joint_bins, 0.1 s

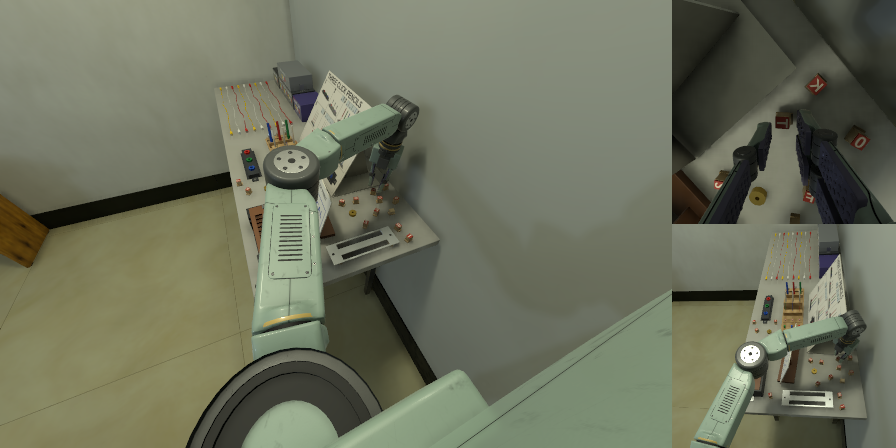R joints 10 97 95 61 91 90 -27, 755 -416 835, 15 5 -99, -69 -71 -14, 24. Torso joints 618. Base. Camera 228 -32 1345, 61 -27 -75, -41 -91 0

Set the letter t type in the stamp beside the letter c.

129 126 129 127 129 126 130 51 128 128 128 128
